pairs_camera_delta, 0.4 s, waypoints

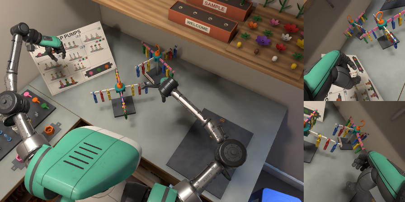R 58 -29 1182, 0 57 82, 9 -82 57, 46, tips 15 16 125, 21 77 126, 4 78 126, -13 78 122, -27 80 110. L -459 -215 1244, 1 58 82, -91 35 -23, 9, tips 15 -30 124, 15 -65 126, 7 -43 74, -10 -41 66, -22 -39 60. Base. Camera 1181, 0 -58 -82

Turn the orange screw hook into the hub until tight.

R: position x=+9 y=+4 z=-3 rotation rx=-0.3 ry=+0.6 rz=+0.3 thumb thumb_x=+0 thumb_y=+0 thumb_z=+0 index index_x=+0 index_y=+1 index_z=+0 middle middle_x=+0 middle_y=+0 middle_z=+0 ring ring_x=+0 ring_y=+0 ring_z=+0 little little_x=+0 little_y=+0 little_z=+0 | L: position x=-1 y=+0 z=+1 rotation rx=+0.0 ry=-0.1 rz=+0.0 thumb thumb_x=+0 thumb_y=+0 thumb_z=+0 index index_x=+0 index_y=+1 index_z=+0 middle middle_x=+0 middle_y=+0 middle_z=+0 ring ring_x=+0 ring_y=+0 ring_z=-1 little little_x=+0 little_y=+0 little_z=+0 | base forward=+0 left=+0 turn_left=+0.0
